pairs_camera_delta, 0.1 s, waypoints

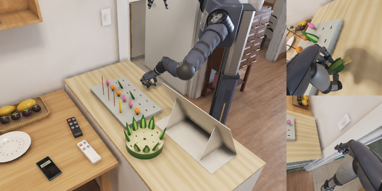R 101 -596 1633, -1 80 60, -100 -5 4, 96, tips 15 -12 123, 21 106 124, 4 106 125, -13 107 122, -28 104 102. L 37 -66 1619, -1 80 60, 99 11 -12, 17, tips 17 -24 106, 17 -69 107, 6 -44 68, -10 -41 60, -22 -40 54. Base. Camera 959, 2 -80 -60

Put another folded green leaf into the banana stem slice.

R: position x=+0 y=+0 z=+0 | L: position x=+0 y=-12 z=-9 grip=-3 thumb thumb_x=+0 thumb_y=-1 thumb_z=-1 index index_x=+1 index_y=+3 index_z=-1 middle middle_x=+0 middle_y=+0 middle_z=+0 ring ring_x=+0 ring_y=+1 ring_z=-1 little little_x=+1 little_y=+0 little_z=-1 | base forward=+0 left=+0 turn_left=+0.0
